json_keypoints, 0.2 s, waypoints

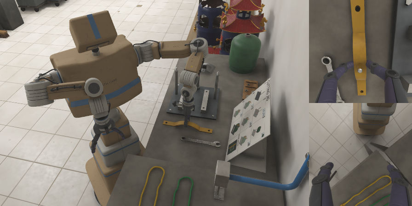R 390 -123 199, 0 0 -100, 0 100 0, 126, tips 0 -74 146, 0 74 147. L 348 346 38, 0 0 -100, -68 74 -1, 24, tips 0 19 146, 0 -21 146. Base. Camera 1155 -266 1066, -67 34 -65, 50 87 -6
{"right": {"points": [390.4, -122.9, 318.5, 390.1, -196.3, 198.7, 390.1, -50.2, 198.3], "thumb": [0.0, -74.4, 146.1], "index": [0.0, 73.6, 146.7]}, "left": {"points": [347.9, 346.4, 157.6, 333.6, 362.0, 37.5, 363.0, 329.8, 37.7], "thumb": [0.0, 19.4, 145.5], "index": [0.0, -20.8, 146.4]}, "base": [0.0, 0.0, 0.000]}

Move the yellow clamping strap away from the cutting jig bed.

{"right": {"points": [389.6, -122.7, 318.9, 389.4, -195.9, 199.0, 389.4, -49.8, 198.8]}, "left": {"points": [348.0, 346.1, 187.7, 337.7, 356.8, 67.7, 357.3, 335.5, 67.7], "thumb": [0.0, -3.4, 134.7], "index": [0.0, 14.3, 128.8]}, "base": [0.0, -0.9, 0.000]}
